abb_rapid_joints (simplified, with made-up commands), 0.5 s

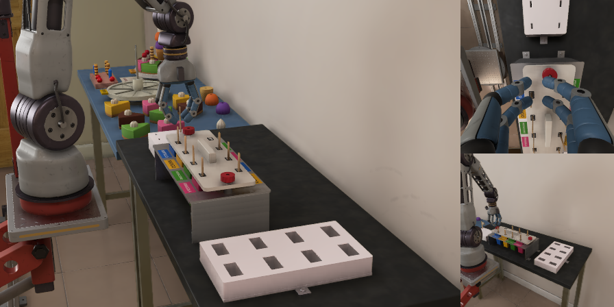R joints -23 3 133 -2 44 24, 608 134 177, 2 -2 -100, 100 0 2, 16, tips 18 -16 147, 18 16 146, -18 16 146, -18 -16 146. Torso joints 413. Camera 223 -1509 698, 28 89 -35, 95 -31 -1
MoveAbsJ [-23.1,2.8,132.9,-1.8,43.9,24.4], v10, fine, tool0;
g_MoveTo 16.1;
Set_thumb [18.5,-15.9,146.6];
Set_index [18.4,16.1,146.2];
Set_middle [-18.4,16.0,146.3];
Set_ring [-18.4,-16.1,146.1];
Set_torso [412.8];

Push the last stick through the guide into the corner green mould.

MoveAbsJ [-35.9,13.3,118.9,-0.9,47.7,36.5], v300, fine, tool0;
g_MoveTo 15.9;
Set_thumb [18.5,-16.4,146.7];
Set_index [18.4,16.0,146.3];
Set_middle [-18.4,15.9,146.2];
Set_ring [-18.4,-16.2,146.0];
